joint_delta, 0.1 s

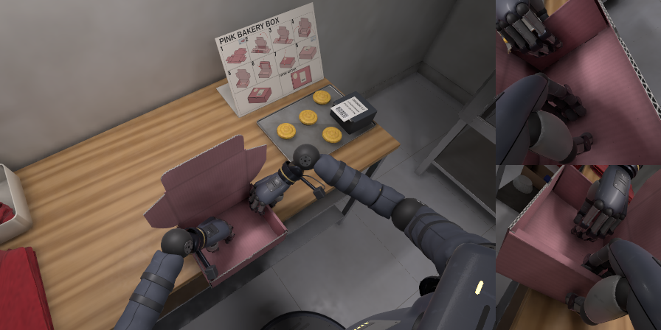R joints 30 29 -33 91 78 -76 -57, 499 -105 840, 1 15 -99, 7 99 15, 8, tips 16 36 123, 21 57 124, 5 60 123, -12 62 120, -27 63 109. L joints 47 36 -67 96 75 -55 -32, 485 62 817, 1 -1 -100, -19 98 -1, 23, tips 15 -29 124, 21 -67 125, 4 -68 125, -12 -69 121, -27 -71 109. Torso joints 713. Base. Camera 189 154 1728, 45 -29 -84, -54 -84 0

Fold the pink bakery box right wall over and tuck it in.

R505499493503489497510492t502524490i499485493m500497499r500499500l500498500 L495500497494501503493504t500504501i500500500m500500500r500500500l500500500 B500500500
